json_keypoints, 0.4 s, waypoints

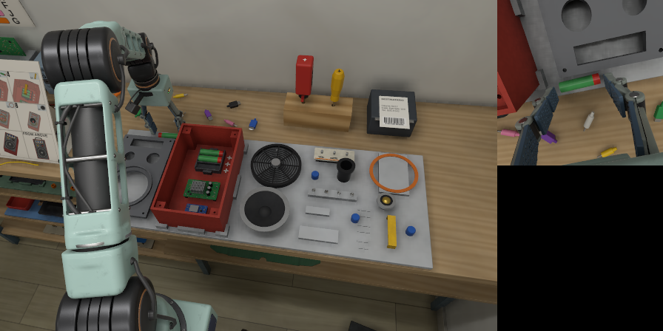R 597 167 54, -1 0 -100, -4 100 0, 74. Base. Camera -47 -259 862, 55 17 -82, 17 -98 -9
{"arm": {"points": [597.3, 166.7, 174.4, 598.4, 120.2, 54.2, 594.8, 214.3, 54.6]}, "base": [0.0, 0.0, 0.000]}

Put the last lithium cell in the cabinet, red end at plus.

{"arm": {"points": [596.0, 166.6, 165.7, 597.5, 119.8, 45.6, 594.3, 213.9, 45.9]}, "base": [0.1, 0.1, 0.000]}
